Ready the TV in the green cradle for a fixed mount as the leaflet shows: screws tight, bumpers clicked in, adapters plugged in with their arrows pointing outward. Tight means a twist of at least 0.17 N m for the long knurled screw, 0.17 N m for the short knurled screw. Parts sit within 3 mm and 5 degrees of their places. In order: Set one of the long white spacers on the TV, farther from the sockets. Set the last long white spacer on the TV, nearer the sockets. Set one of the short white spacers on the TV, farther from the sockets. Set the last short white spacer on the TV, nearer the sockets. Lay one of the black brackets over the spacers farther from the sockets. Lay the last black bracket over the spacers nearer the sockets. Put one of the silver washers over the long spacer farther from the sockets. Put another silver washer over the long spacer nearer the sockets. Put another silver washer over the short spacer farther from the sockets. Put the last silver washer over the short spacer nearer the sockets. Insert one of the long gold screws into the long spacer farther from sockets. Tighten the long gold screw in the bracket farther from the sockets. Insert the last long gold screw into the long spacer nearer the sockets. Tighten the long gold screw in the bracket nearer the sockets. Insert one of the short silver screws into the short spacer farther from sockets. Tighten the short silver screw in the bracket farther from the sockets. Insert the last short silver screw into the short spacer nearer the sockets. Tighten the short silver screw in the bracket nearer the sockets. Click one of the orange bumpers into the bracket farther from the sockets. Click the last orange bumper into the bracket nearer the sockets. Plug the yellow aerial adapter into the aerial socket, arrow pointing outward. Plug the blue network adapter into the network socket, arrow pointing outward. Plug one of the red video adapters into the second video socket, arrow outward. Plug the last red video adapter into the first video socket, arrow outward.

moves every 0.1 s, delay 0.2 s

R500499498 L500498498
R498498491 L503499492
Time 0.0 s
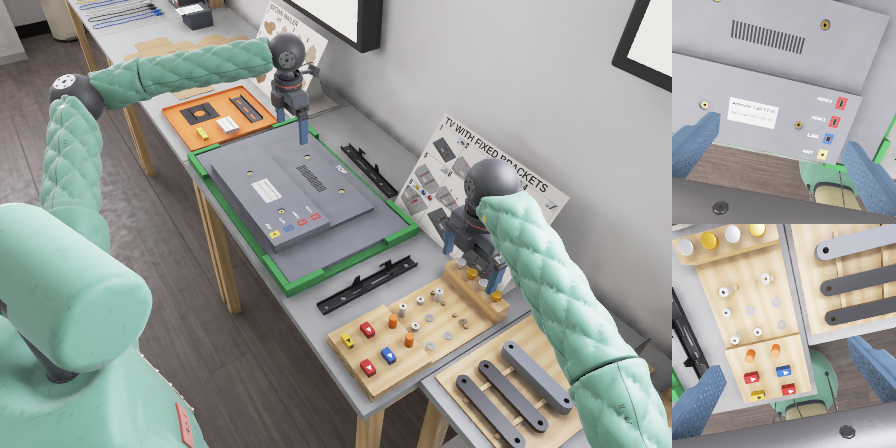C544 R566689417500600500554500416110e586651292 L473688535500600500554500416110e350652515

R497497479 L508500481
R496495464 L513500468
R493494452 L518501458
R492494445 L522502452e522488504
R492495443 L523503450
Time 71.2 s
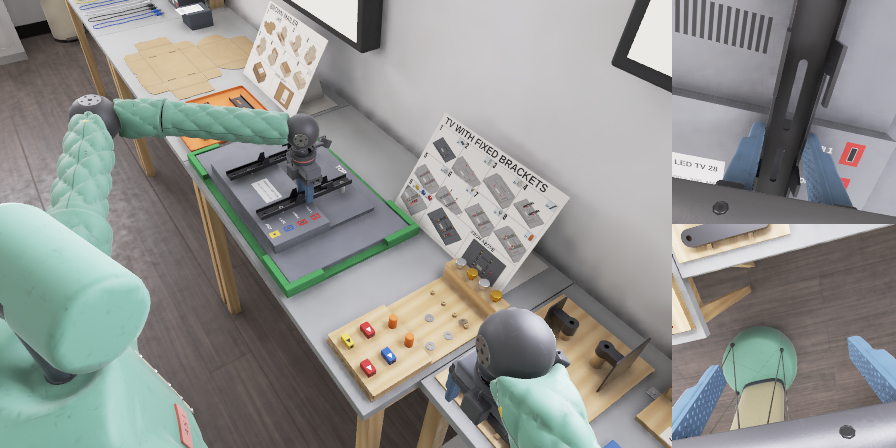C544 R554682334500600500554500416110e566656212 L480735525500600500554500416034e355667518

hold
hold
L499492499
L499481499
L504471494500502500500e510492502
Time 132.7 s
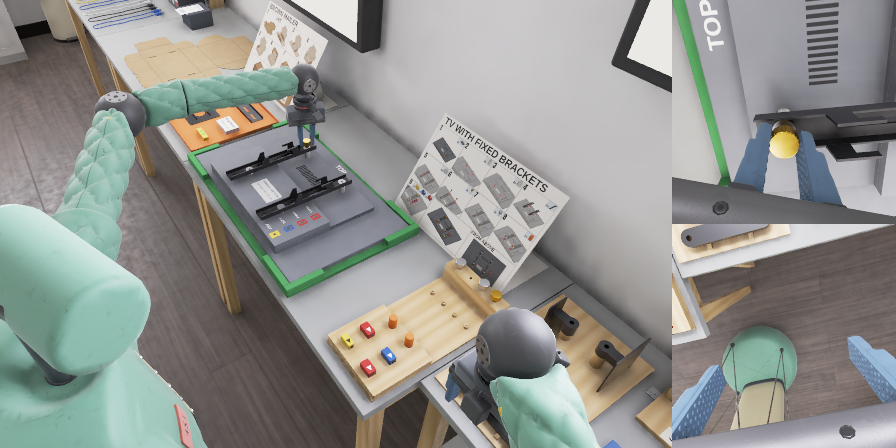C544 R554682334500600500554500416110e566657212 L479731584500600500401500486023e369667521

L500499499500554499500
L500499499500551499510
L500499499500532500508
hold
hold
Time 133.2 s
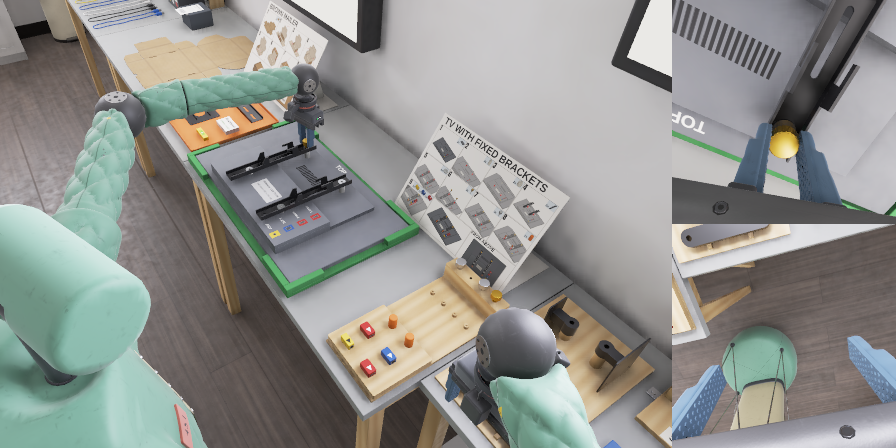C544 R554682334500600500554500416110e566657212 L479731584500600500432500573023e369667521

L500498498500496499500
L500497498500477499500e508496501
L499497498500457500500
L499496499500448500500
L499498499500446500500
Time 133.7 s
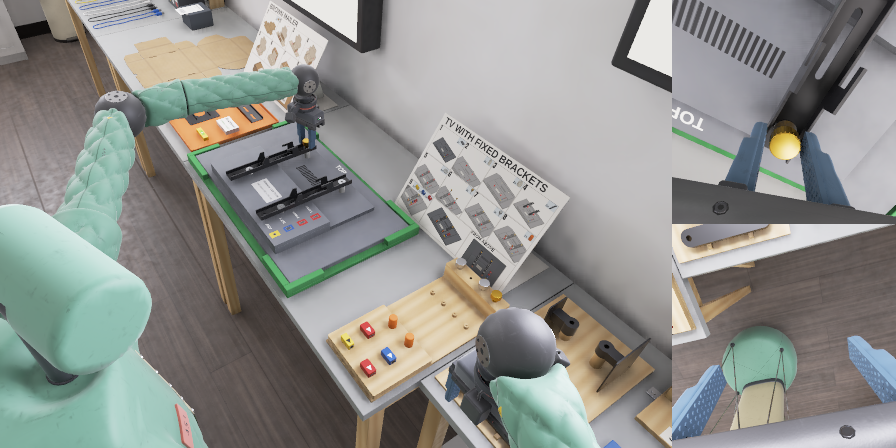C544 R554682334500600500554500416110e566657212 L480732584500600499419501559031e369666521

L500499499500445501500e509500501
L500498498500445501500
L500497498500445500500e508498501
L499498498500446500500
L500497499500446500500
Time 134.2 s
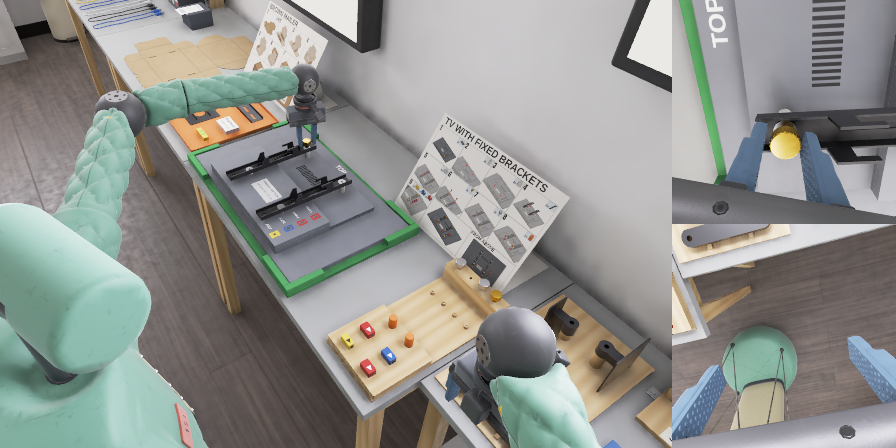C544 R554682334500600500554500416110e566657212 L479732584500600499408500461031e369666521

L500498499500446500500e508500501
L499499499500445501500
L500498499500447501500e510498501
L500497499500445500500
L500497498501446500500
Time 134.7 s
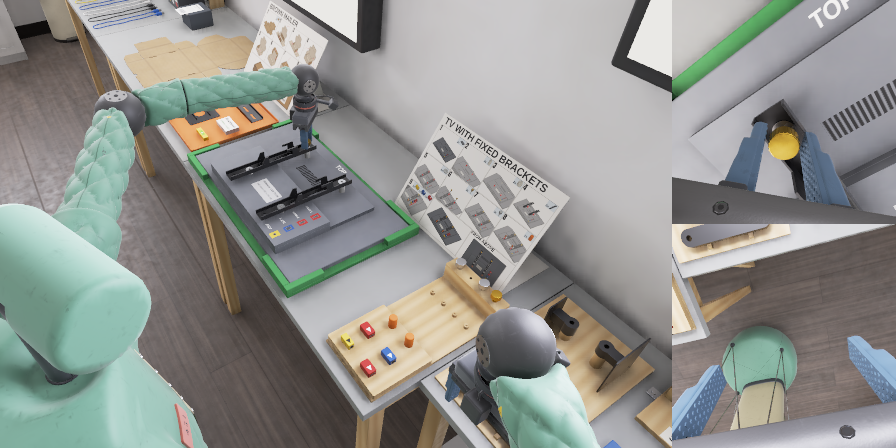C544 R554682334500600500554500416110e566657212 L479732584500600499496499400031e370666521

L499498498500446500500e507500501
L499498499500445500500
L499498499500446500500e508499501
L500499498500446500500
L500497499500446500500e509497501
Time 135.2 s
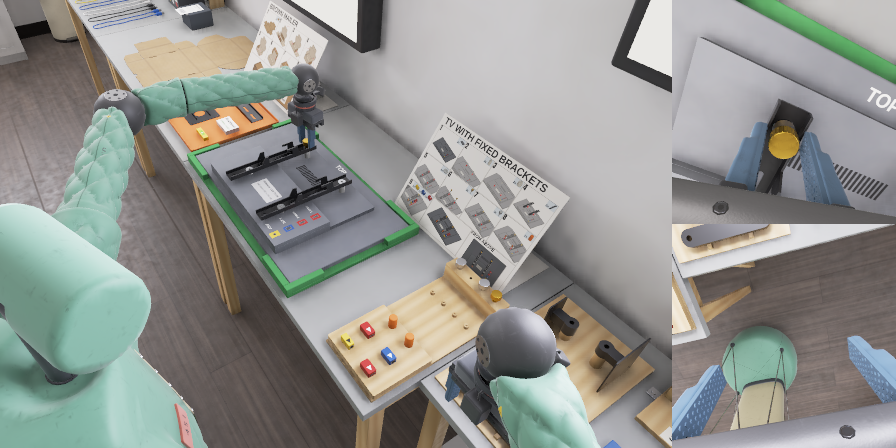C544 R554682334500600500554500416110e566657212 L479732584500600500577500437031e369665521

L500498499500445500500
L500497499500445500500
L499498498500446500500e507501501
L499498498500446500500
L500497498500445500500e509497501
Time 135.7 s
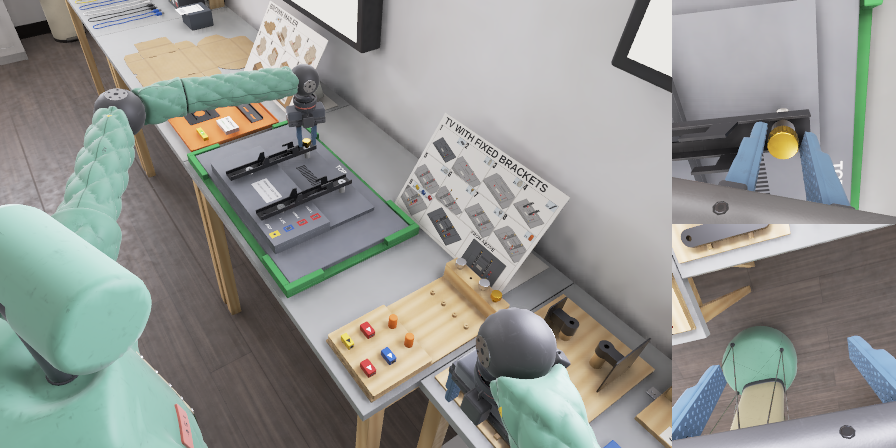C544 R554682334500600500554500416110e566657212 L479732584500600500591500542031e369665521

L500498499500445500500
L500497499500446500500
L499498499500445500500e508498501
L500498499500450500500
L500497498500468500500
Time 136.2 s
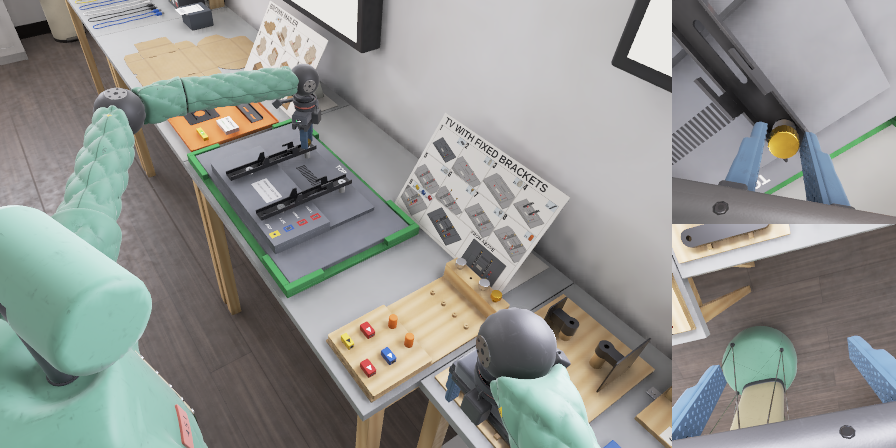C544 R554682334500600500554500416110e566657212 L479732584500600499520501598031e369664521

L499498498500490501500
hold
L500498499501500500483
hold
hold
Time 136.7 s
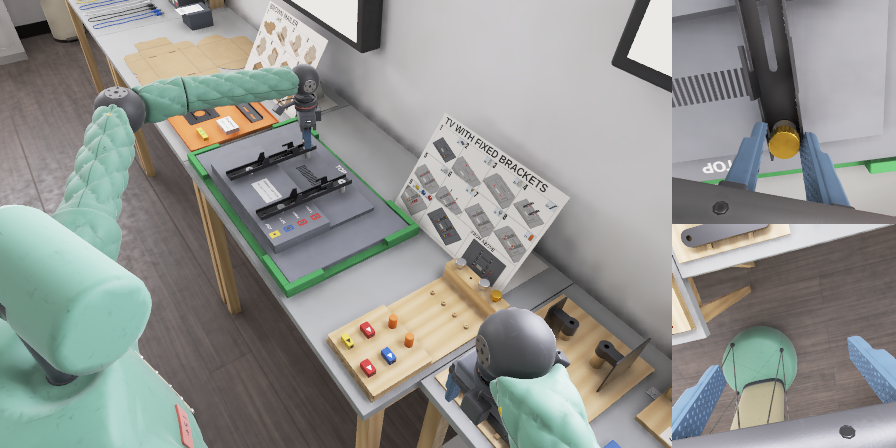C544 R554682334500600500554500416110e566657212 L479732584500600499482500598031e370663521

hold
hold
hold
hold
hold
hold
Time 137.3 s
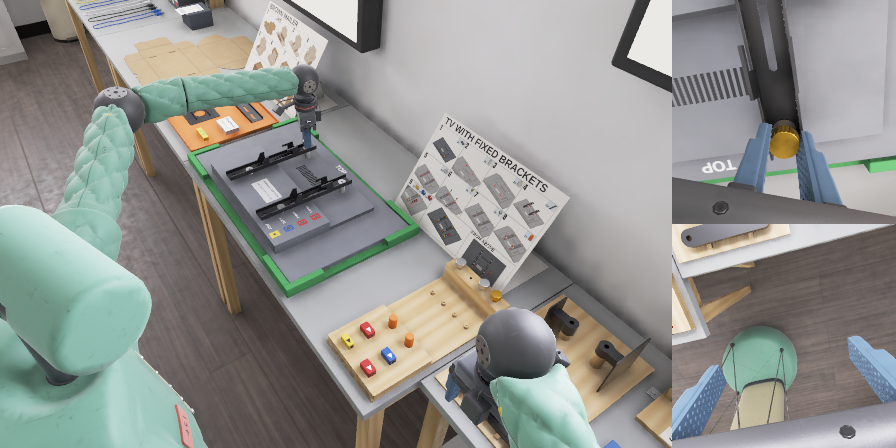C544 R554682334500600500554500416110e566657212 L479732584500600500482500598023e370663521

hold
L500498498500523500500
L500498498500546500500
L500498499500553500500e508501501
L500498499500554500500
L500498499500554500500
L500498499500555500500e508502501
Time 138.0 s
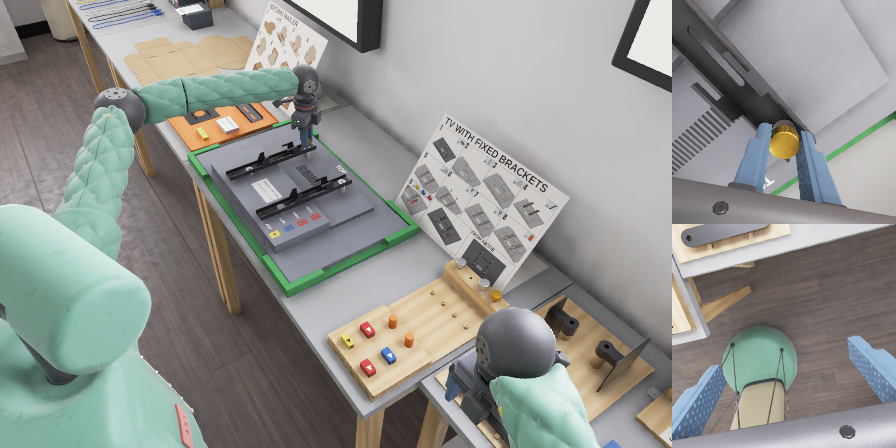C544 R554682334500600500554500416110e566657212 L479732584500600500544500590023e369664521

L500497499500554500500
L500497499500553500500e508501501
L500497499500554500500
L500497499500555500500e509499501
L500497499500555500500
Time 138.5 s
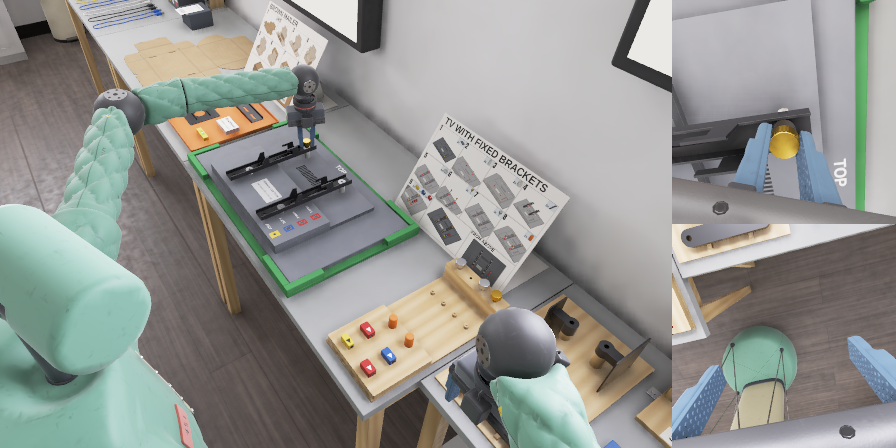C544 R554682334500600500554500416110e566657212 L479732584500600500600500499023e369665521

L500497499500555500500
L500497499500556500500e508500501
L500497499500555500500
L501497499500555500500
L501497499500554500500e509501501
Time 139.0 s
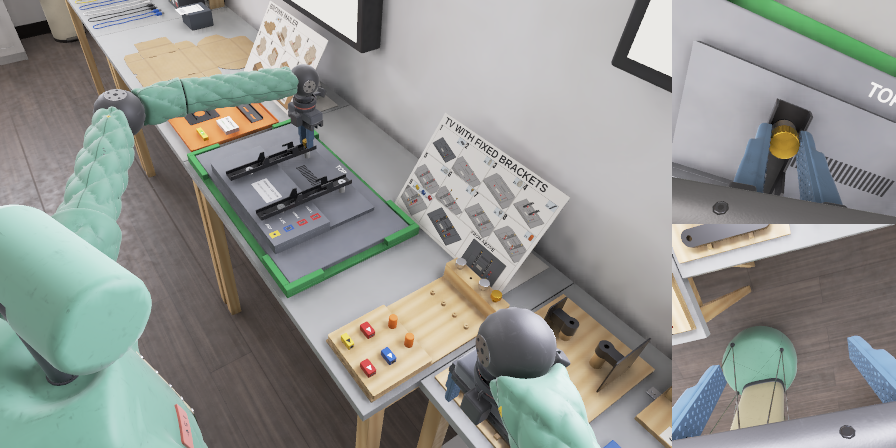C544 R554682334500600500554500416110e566657212 L479732584500600500558500419023e369665521

L501497499500554500500
L501497499500554500500
L500497499500556499500e507501501
L500497498500554499500
L500497498500554500500
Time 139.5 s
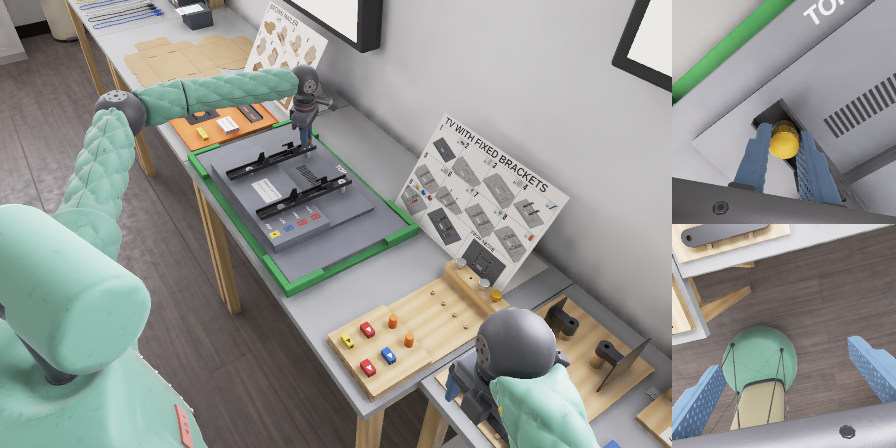C544 R554682334500600500554500416110e566657212 L479732584500600500460500408023e369666521

L501497498500555500500e509500501
L501497498500555500500
L501497498500554500500
L500497498500555500500e507503501
L500497498500555500500
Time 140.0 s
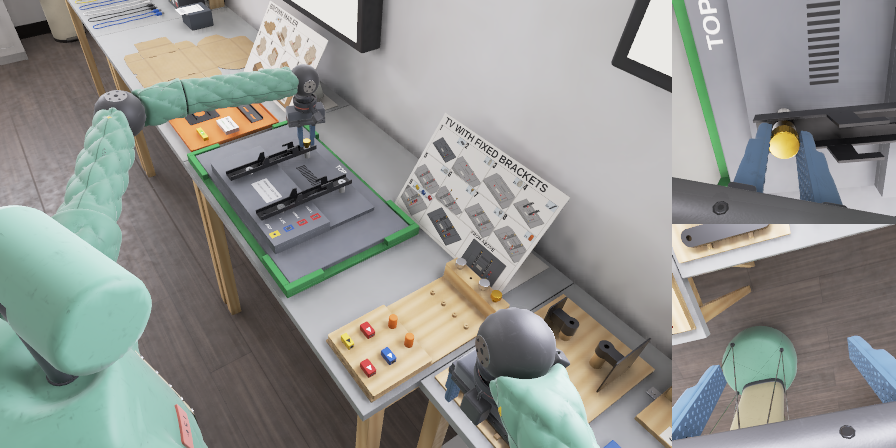C544 R554682334500600500554500416110e566658212 L479732584500600500401500485023e369666521

L500497498500554500500e508500501
L500497498500552500510
L500497498500532500508
hold
hold
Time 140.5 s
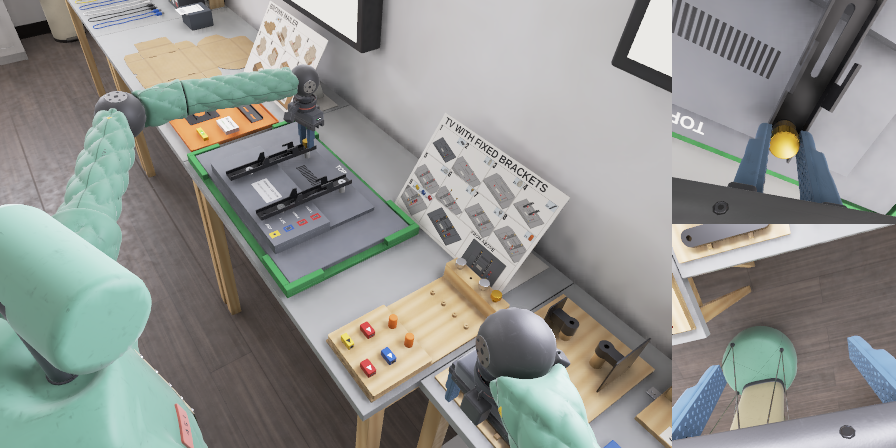C544 R554682334500600500554500416110e566657212 L479732584500600500434500575029e369667521

L499498499500496500500
L499498499500477500500
L499498499500457500500e508499501
L500498499500447500500
L500497498500446500500
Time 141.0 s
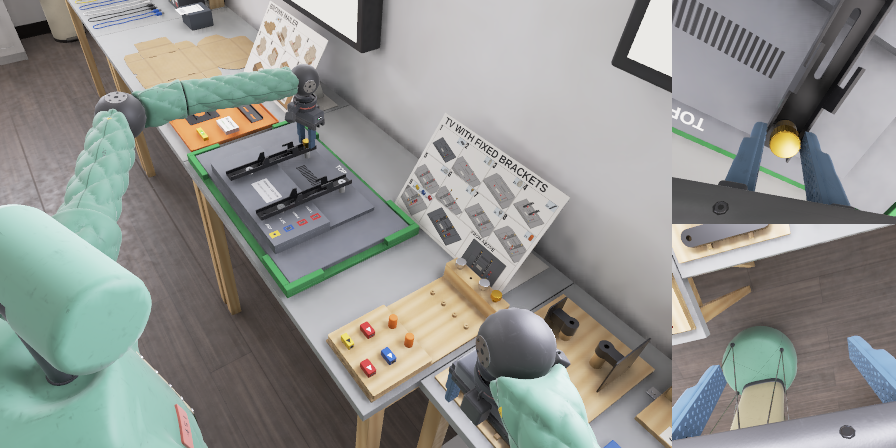C544 R554682334500600500554500416110e566657212 L479732584500600500414500551031e369667521

L499498498500445500500e508498501
L499498499500445500500
L500497499500446500500
L500498499500446500500e508501501
L500498499500445500500
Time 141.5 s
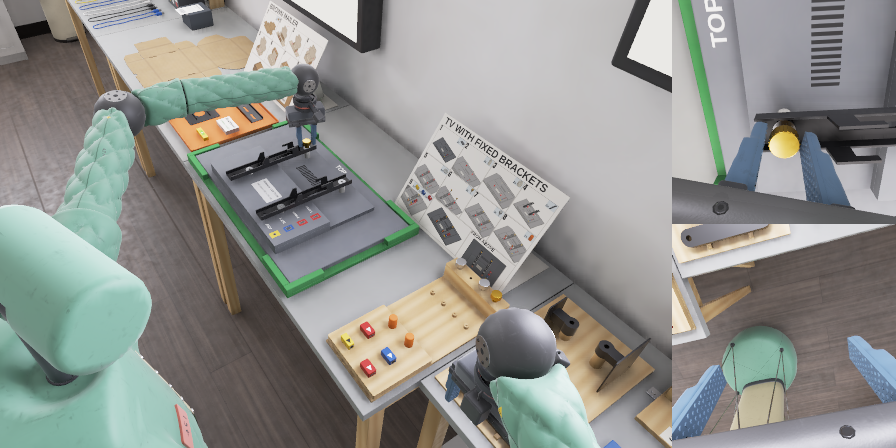C544 R554682334500600500554500416110e566657212 L479732584500600500412500453031e369666521

L500498498500445500500e508498501
L499498498500445501500
L500497499500446501500
L500498499500445500500e509499501
L500498499500446500500
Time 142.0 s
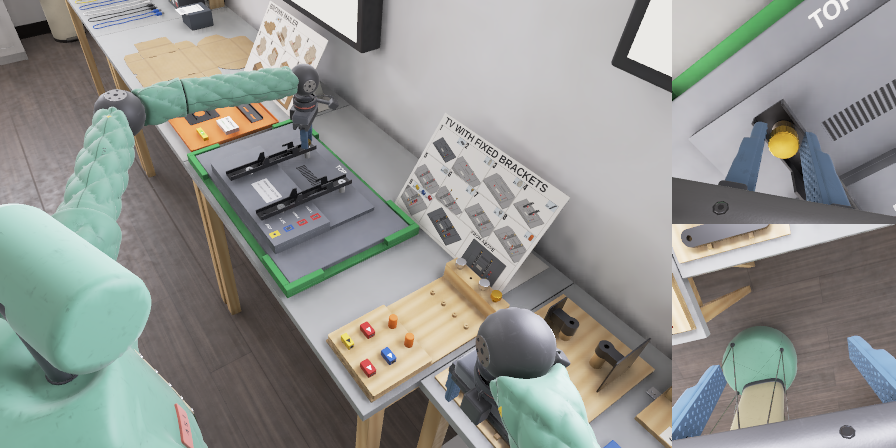C544 R554682334500600500554500416110e566657212 L479732584500600500486500401031e369665521

L499497498500445500500
L500497498500445500500e508499501
L499498499500445500500
L500498499500445500500
L499498498500446500500e507500501
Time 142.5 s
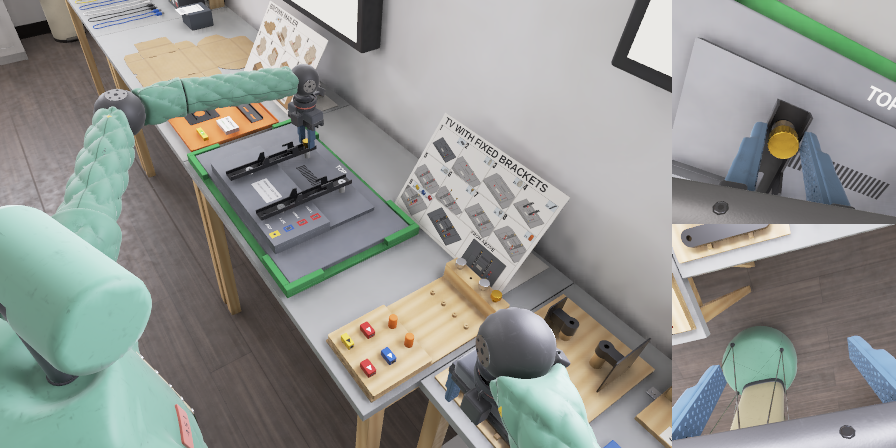C544 R554682334500600500554500416110e566657212 L479732584500600499583500445031e369665521

L500497498500446500500
L500497499500444500500
L500499499500446501500e510499501
L499499499500446501500
L500497498501446500500
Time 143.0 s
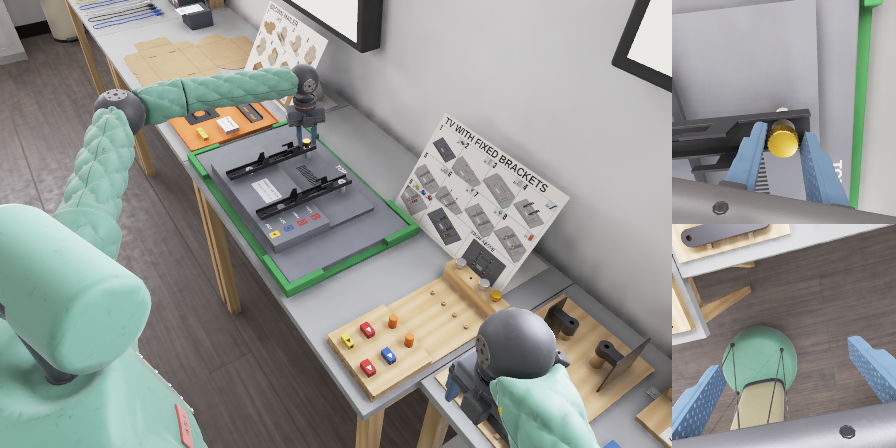C544 R554682334500600500554500416110e566657212 L479732584500600499594500534031e369665521

L499498498501446500500e507499501
L500497499500445500500
L500497499500444500500e509499501
L499499498500449500500
L500498499500469500500
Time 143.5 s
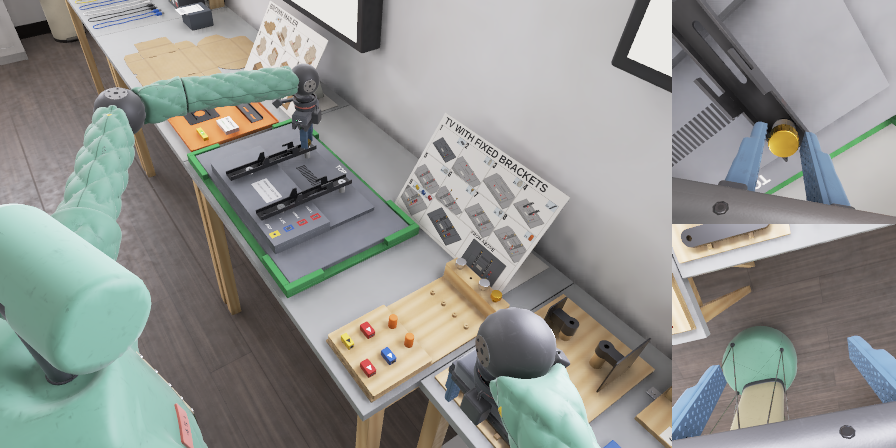C544 R554682334500600500554500416110e566657212 L479732584500600500520500598031e370664521

L500497499500489500500
hold
L499498498501500500483
hold
hold
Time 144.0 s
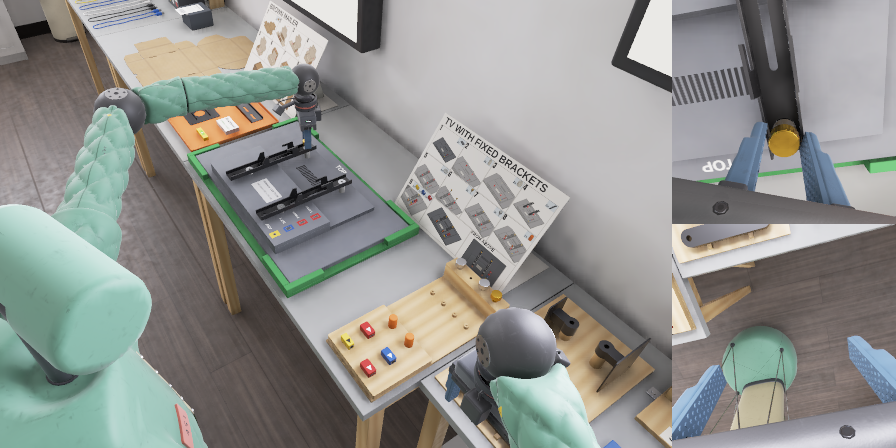C544 R554682334500600500554500416110e566657212 L479732584500600500481500598031e370664521

hold
hold
hold
L500498499500523500500e509498501
L500498499500546500500
L500498499500554500500
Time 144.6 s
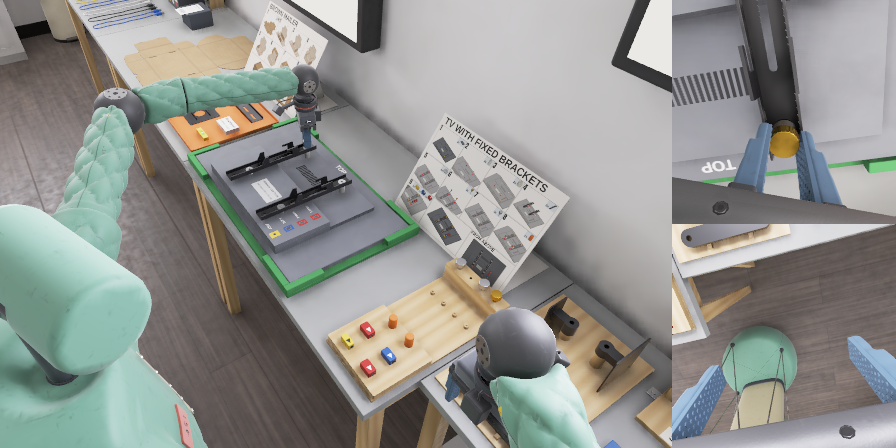C544 R554682334500600500554500416110e566657212 L479732584500600500486500599023e369664521

L500498499500554500500e508501501
L500498499500555500500
L500498499500555500500
L500498499500554500500e508501501
L500498499500555500500
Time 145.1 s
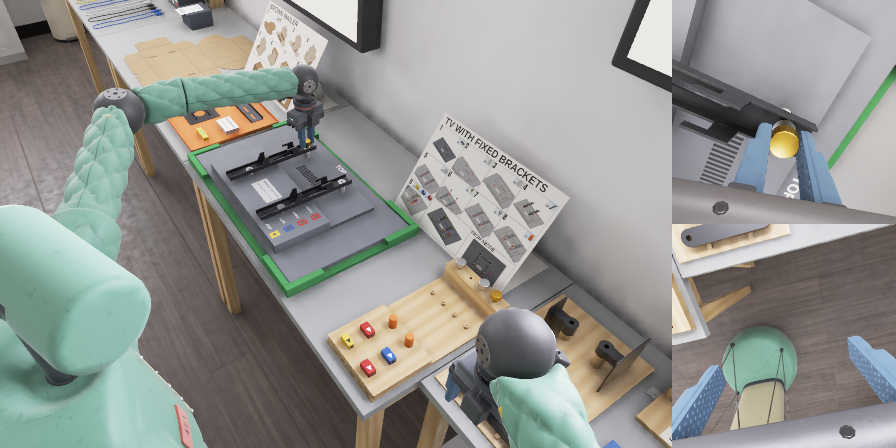C544 R554682334500600500554500416110e566657212 L479732584500600500583500556023e369665521

L500498499500555500500
L500498499500555500500e508501501
L500498499500555500500
L500497499500555500500
L500497499500554500500e508501501
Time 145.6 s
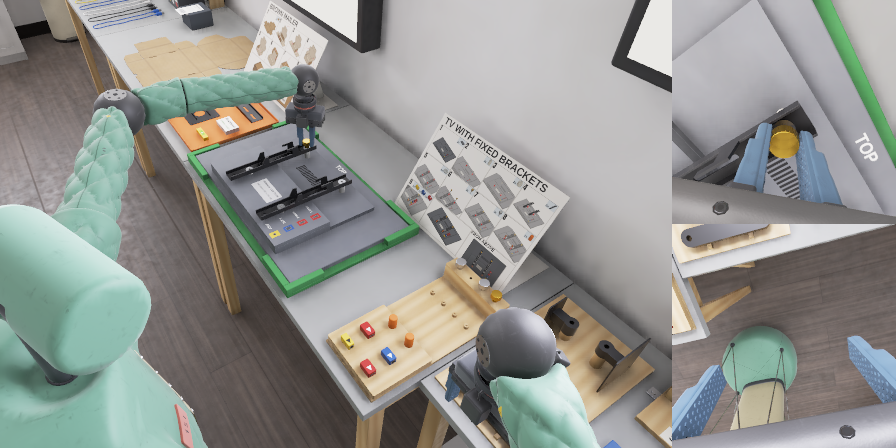C544 R554682334500600500554500416110e566657212 L479732584500600500594500467023e369665521

L500497499500555500500
L500497499500555500500e509499501
L500497499500554500500
L501497499500554500500
L501497499500554499500e508500501
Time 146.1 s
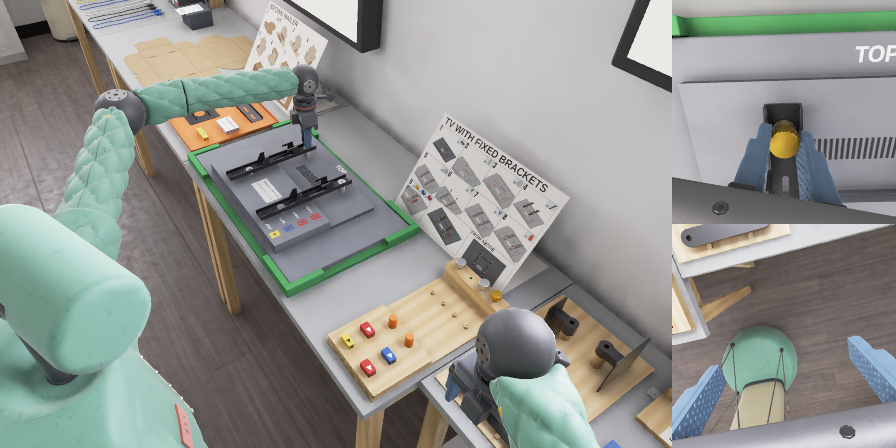C544 R554682334500600500554500416110e566657212 L479732584500600500510500401023e369665521

L500497499500555499500
L500497499500555500500
L500497498500555500500
L500497498500554500500e508499501
L500497498500555500500
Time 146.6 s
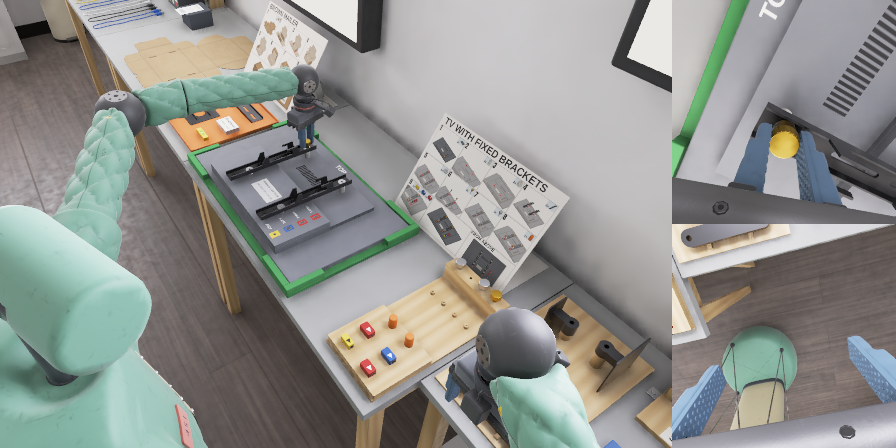C544 R554682334500600500554500416110e566657212 L479732584500600500420500440023e369666521

L500497498500554500500
L500497498500554500500e508501501
L500497498500555500500
L500497498500555500500
L500497498499552500510e509501501
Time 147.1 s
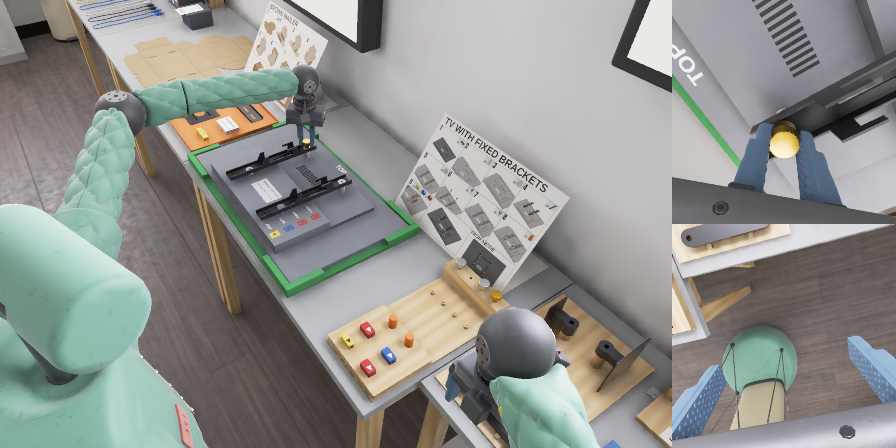C544 R554682334500600500554500416110e566657212 L479732584500600500404500527023e369666521

L500497498499531500508
L500497498500511500500
hold
L499498499500496499500
L499498500500477499500
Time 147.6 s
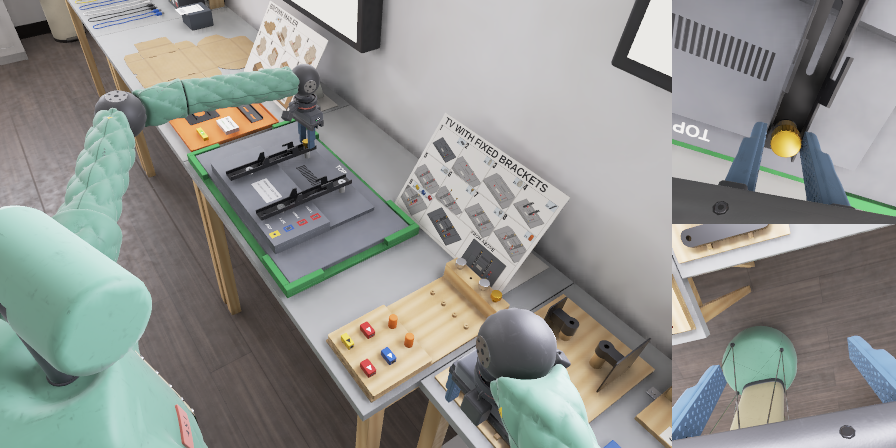C544 R554682334500600500554500416110e566658212 L480732583500600500436500577031e370666521

L499498499500457500500
L500498498500448501500e509499501
L500498498500446500500
L500497499500445500500
L499499499500446500500e508501501
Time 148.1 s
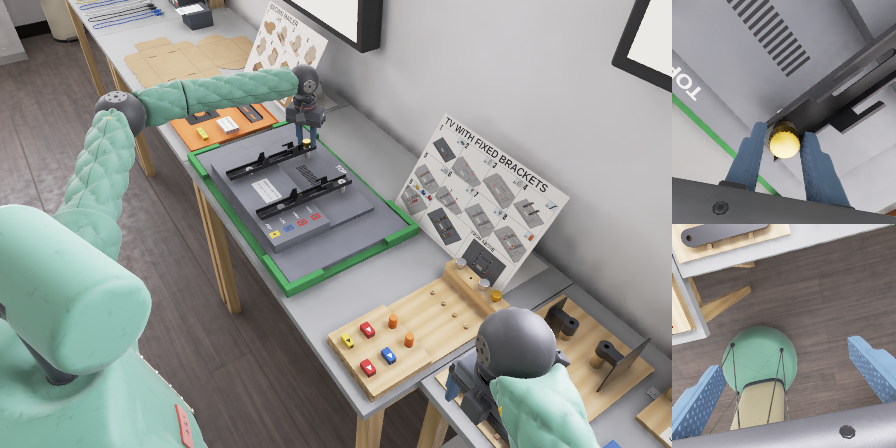C544 R554682334500600500554500416110e566657212 L480732584500600500401500513031e369666521

L500498499500445500500
L500497499500446500500e508499501
L499498498500446501500
L499498498500445501500e509498501
L500498499500446500500
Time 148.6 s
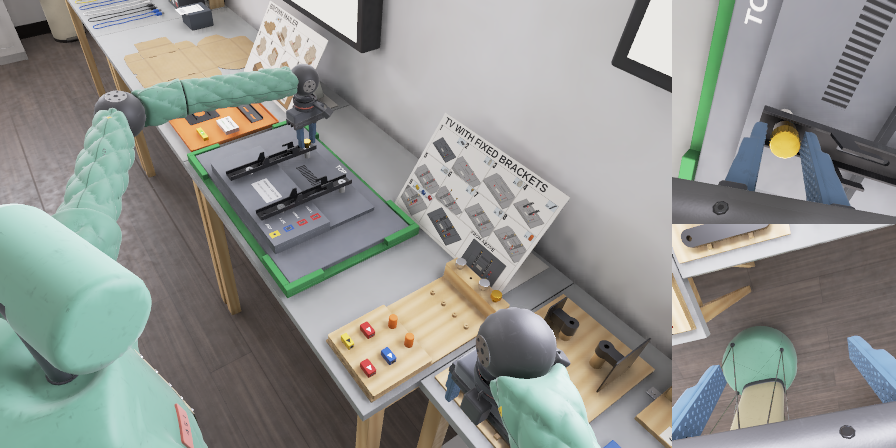C544 R554682334500600500554500416110e566657212 L479732584500600500430500428031e369666521

L500497499500445500500
L500498498500446500500e508500501
L500498499500446500500
L500497499500445500500e509497501
L499498498500445500500
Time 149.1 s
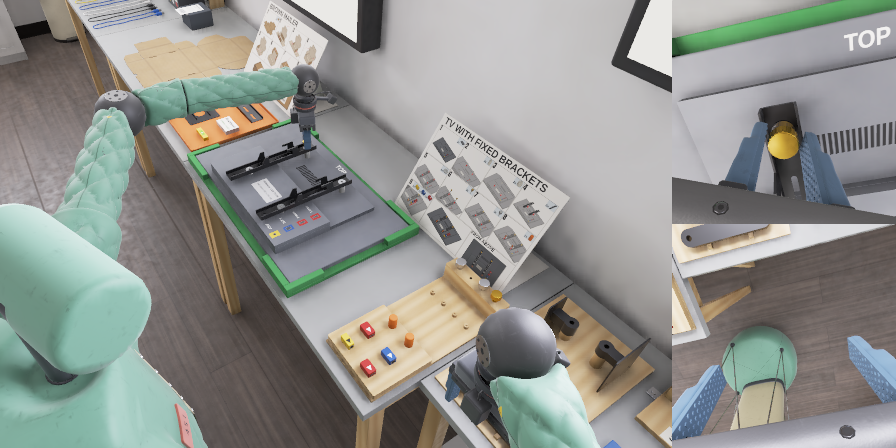C544 R554682334500600500554500416110e566657212 L479732584500600500525500403031e369666521

L500497498500445500500
L499498499500445500500e508499501
L499498499500445501500
L500497499500446500500
L500498498500447500500e508500501
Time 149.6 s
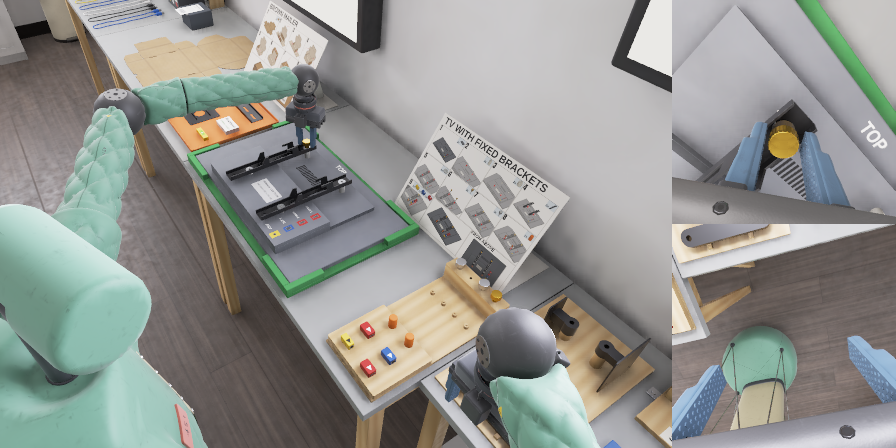C544 R554682334500600500554500416110e566657212 L479732584500600500596500473031e369665521

L499498498500446500500
L500497499501445500500
L500498499500445500500e509498501
L500498499500445500500
L500497499500446500500
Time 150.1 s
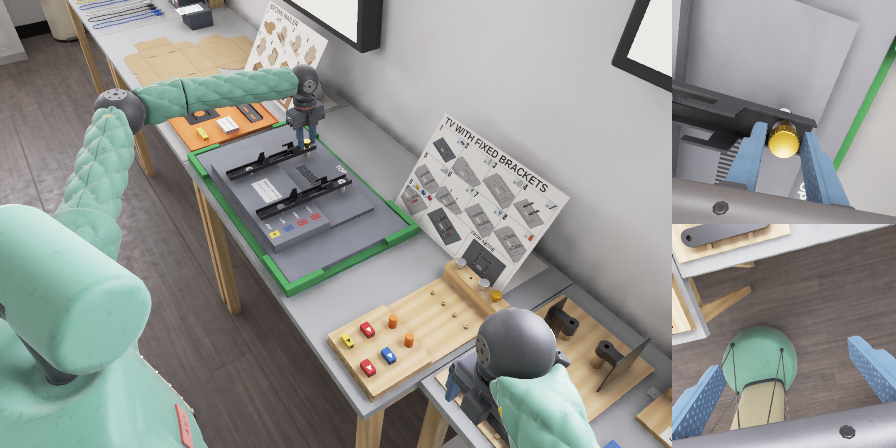C544 R554682334500600500554500416110e566657212 L479732584500600500566500575031e370664521

L499498498500446500500e507500501
L499498498500450500500
L500498498500469500500
hold
hold
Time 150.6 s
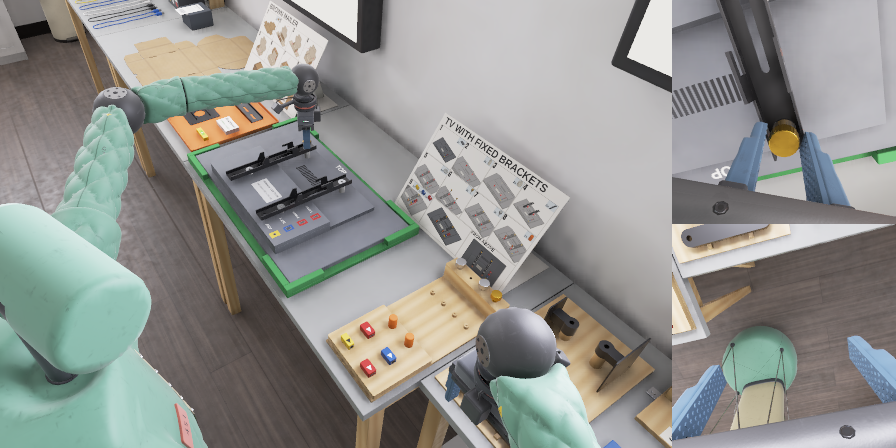C544 R554682334500600500554500416110e566657212 L479732584500600500487500599031e369664521

L499497499500500500483
hold
hold
hold
hold
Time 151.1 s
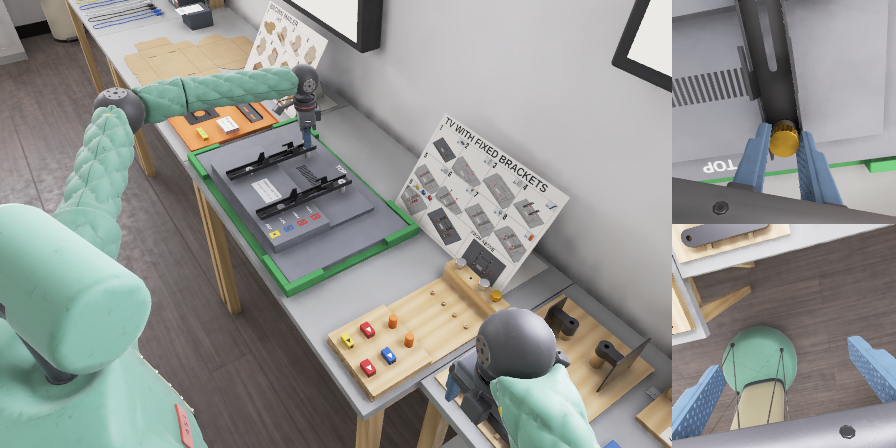C544 R554682334500600500554500416110e566657212 L479732584500600499482501598024e369664521

hold
L500498499501523500500e508500501
L500498499501546500500
L500498499501554500500e508501501
L500498499501554500500
L500498499501555500500e508501501
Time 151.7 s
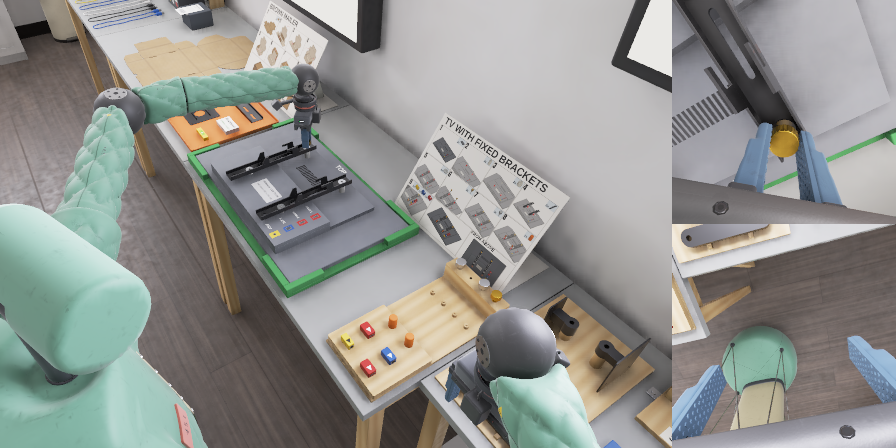C544 R554682334500600500554500416110e566657212 L479732584500600499525501597023e370664521

L500498499500554500500
L500498499500555499500
L500498499500555499500e507501501
L500498499500554499500
L500498499501554499500
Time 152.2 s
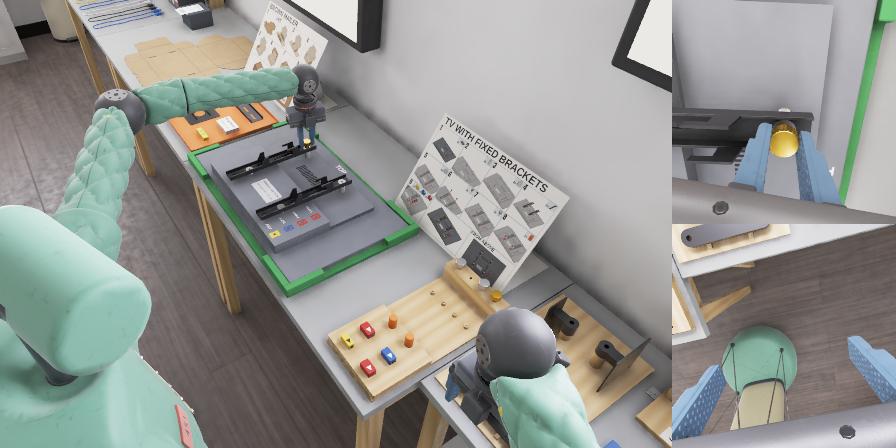C544 R554682334500600500554500416110e566657212 L479732584500600499598500517023e370665521

L500498499501554499500e506502501
L500498499500554499500
L500498499500555499500e507501501
L500498499500555499500
L500498499500553499500e507502501
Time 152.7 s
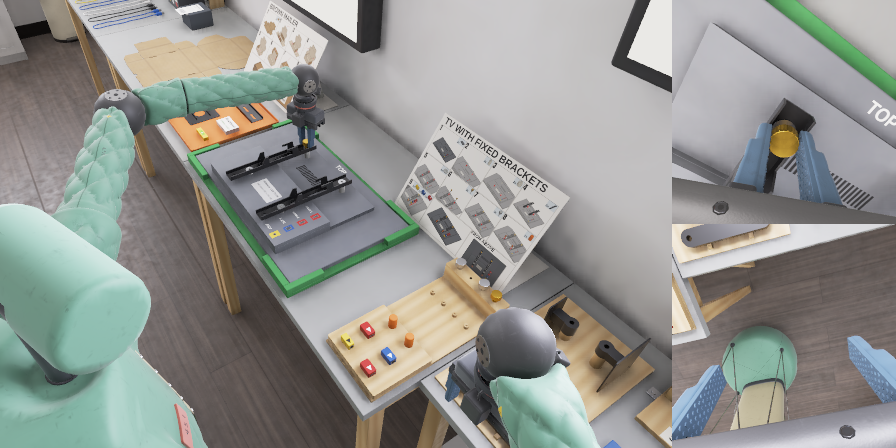C544 R554682334500600500554500416110e566657212 L479732584500600500573500432023e369665521

L500498499500555499500
L500498499500555500500e508501501
L500498499500555500500
L500498499500555500500
L500498499500554500500e508500501
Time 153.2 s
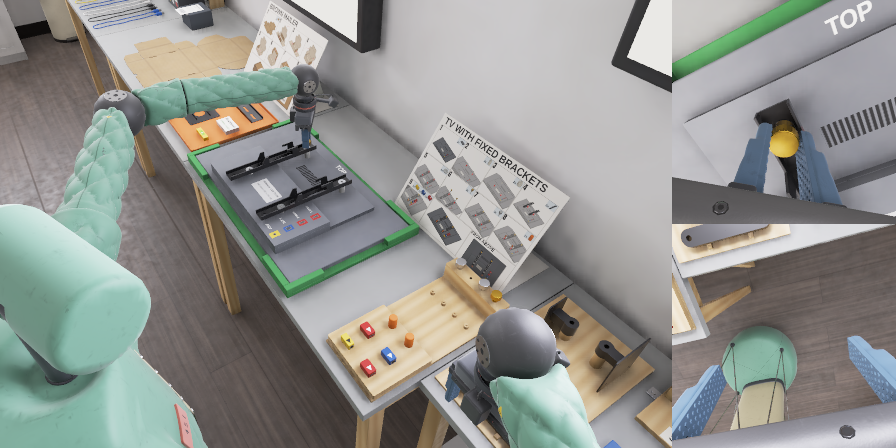C544 R554682334500600500554500416110e566657212 L479732584500600500470500405023e369666521

L500498498500554500500
L500498498500555500500
L500498498499554500500e509500501
L500498498499554500500
L500497498500555500500
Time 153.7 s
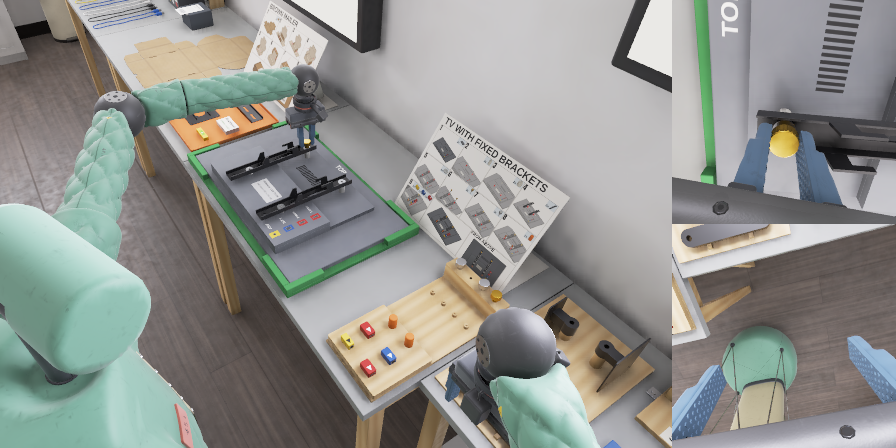C544 R554682334500600500554500416110e566657212 L479732584500600500406500466023e369666521

L500497498500555500500e508501501
L500497498500555500500
L500497498500551500510
L500497498500532500508
hold
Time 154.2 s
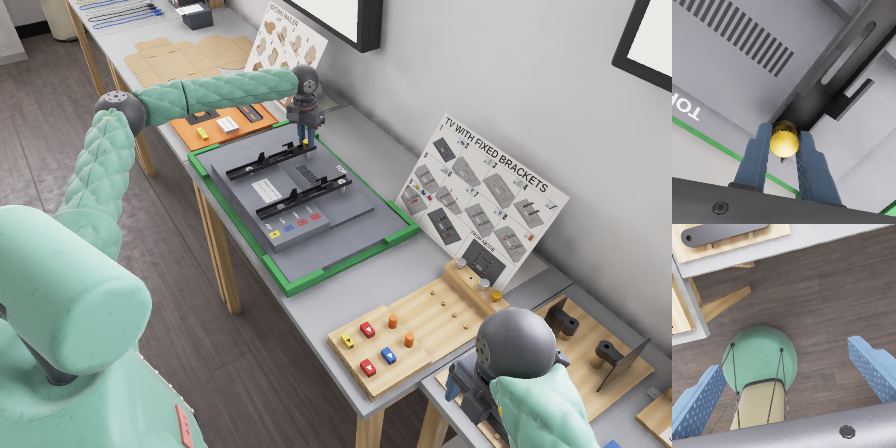C544 R554682334500600500554500416110e566658212 L479732584500600500422500563023e369666521

hold
L499499499500496500500
L499499499500477500500e508498501
L500498499500457500500
L500497499500447500500
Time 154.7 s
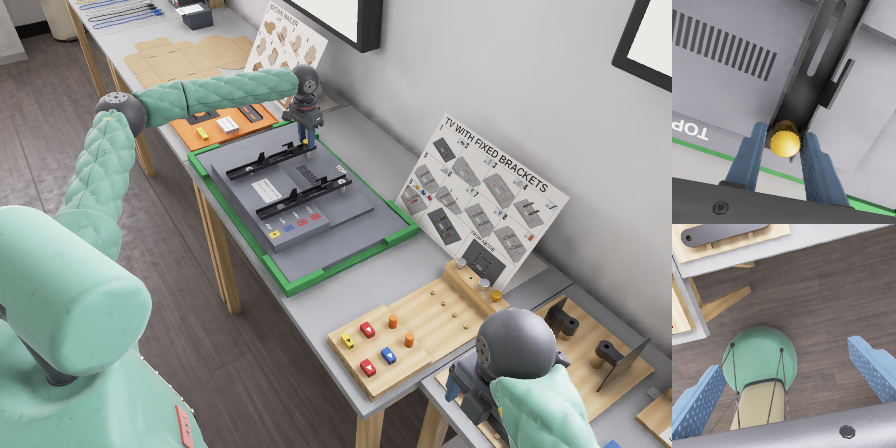C544 R554682334500600500554500416110e566657212 L479732584500600500431500572031e369667521

L499498499500447500500e508499501
L499498499500446500500
L500497498501445500500
L500498498500445501500e509499501
L500498499500445500500
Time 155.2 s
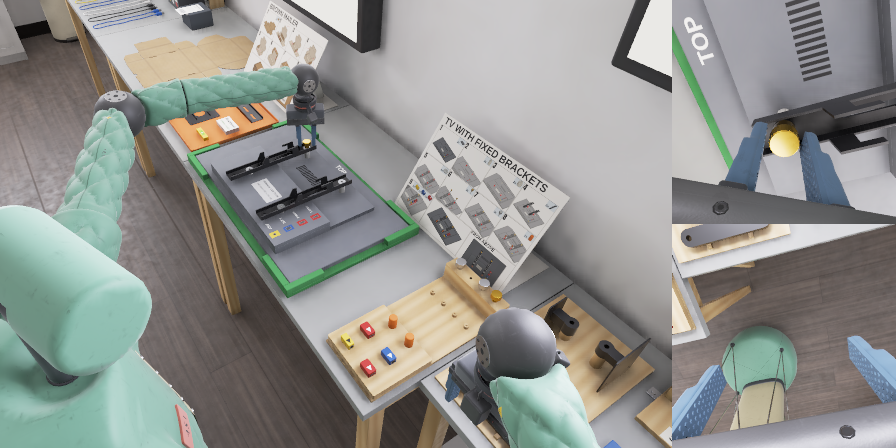C544 R554682334500600500554500416110e566658212 L479732584500600500402500482031e369666521

L500497499500446500500
L499498499500445500500e508499501
L500497499500446500500
L500497498500447500500
L499499498500445501500e509499501
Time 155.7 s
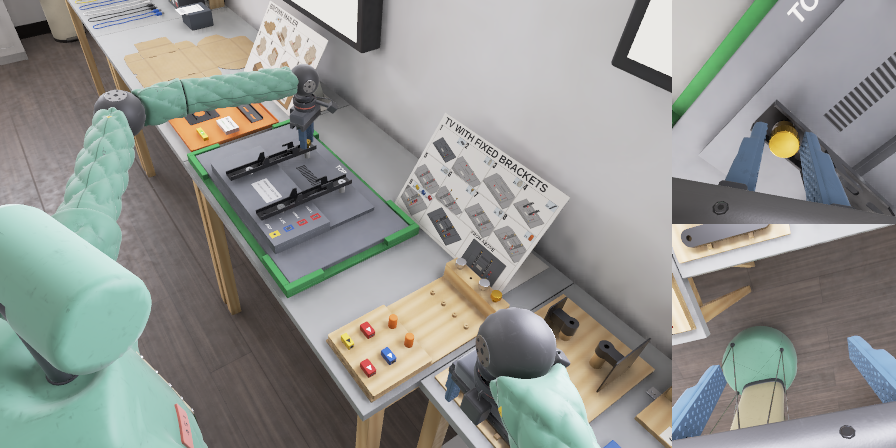C544 R554682334500600500554500416110e566657212 L480731584500600500473500404031e369665521

L499498499500446500500
L500497499500446500500
L500498499500446500500e509499501
L500498499500446500500
L500497498500445500500
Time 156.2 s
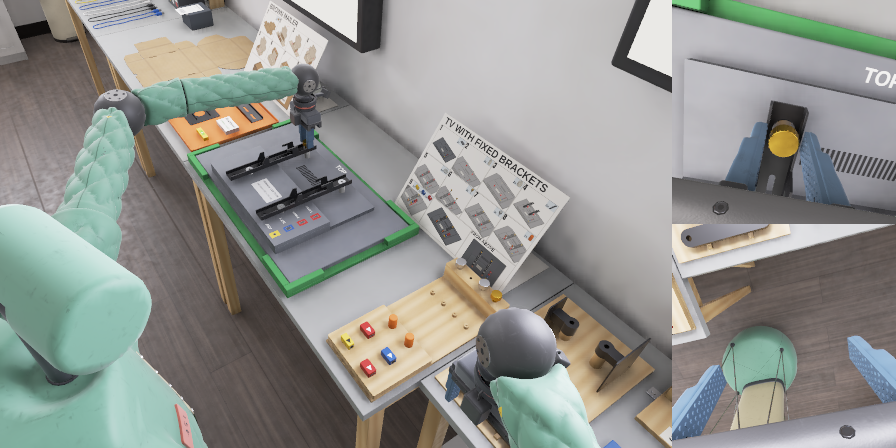C544 R554682334500600500554500416110e566657212 L479732584500600500561500421031e369665521

L499498498500446500500e507500501
L499498499500446500500
L500497499500446500500
L500498498500445500500e508500501
L500498498500446500500
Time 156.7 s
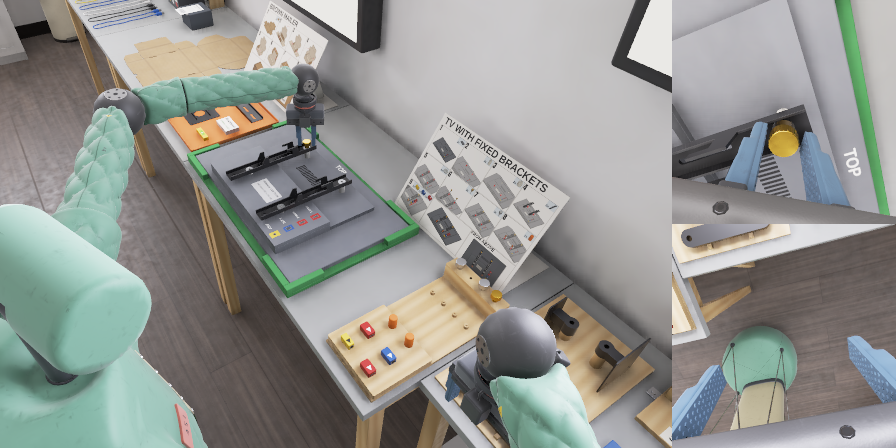C544 R554682334500600500554500416110e566657212 L479732584500600500599500511031e369665521

L500498499500446500500e509497501
L499498499500446500500
L500497499500449500500
L499498498500469501500
L499498498500490500500
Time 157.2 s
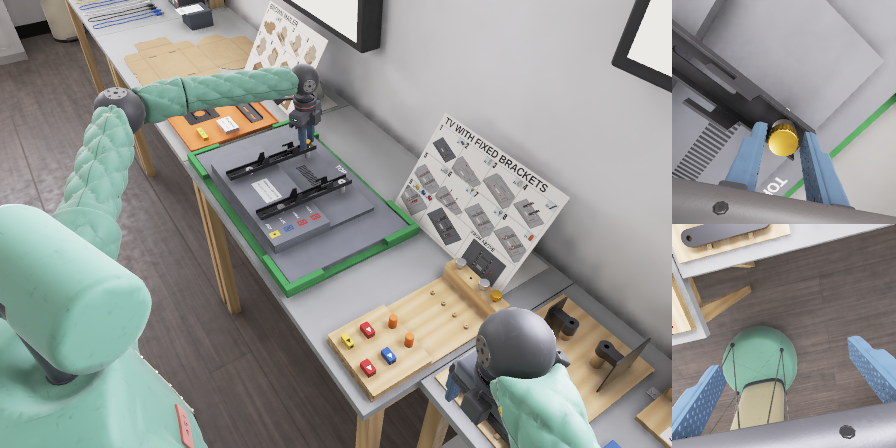C544 R554682334500600500554500416110e566657212 L479732584500600500542500591031e369664521

hold
L500498499500500500483
hold
hold
hold
